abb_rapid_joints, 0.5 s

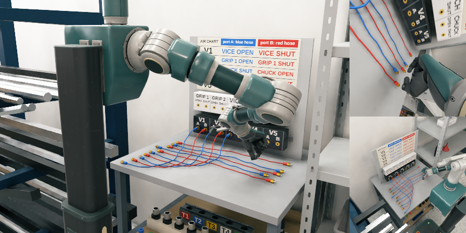R joints 44 61 -79 111 10 -72 57, 492 -297 80, 2 -47 -88, 100 6 -1, 6, tips 18 32 106, 18 62 108, 6 44 74, -10 40 66, -21 39 59. Torso joints 864. Base. Camera -651 -737 562, 78 57 -26, 59 -81 0
MoveAbsJ [44.3,60.6,-79.4,110.8,10.3,-71.6,56.9], vmax, fine, tool0;
g_MoveTo 6.0;
Set_thumb [17.8,32.0,106.3];
Set_index [18.1,62.1,107.7];
Set_middle [6.5,43.8,74.0];
Set_ring [-9.7,40.5,66.2];
Set_little [-21.4,39.1,59.3];
Set_torso [864.1];
Set_base [0.0,0.0,0.0];

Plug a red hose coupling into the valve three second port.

MoveAbsJ [41.9,60.5,-79.8,107.8,8.1,-69.3,59.0], vmax, fine, tool0;
Set_thumb [17.5,31.4,106.5];
Set_index [18.1,61.9,107.7];
Set_middle [6.4,43.9,74.2];
Set_ring [-9.7,40.2,66.4];
Set_little [-21.2,38.9,58.5];
Set_base [-0.1,-0.1,0.0];
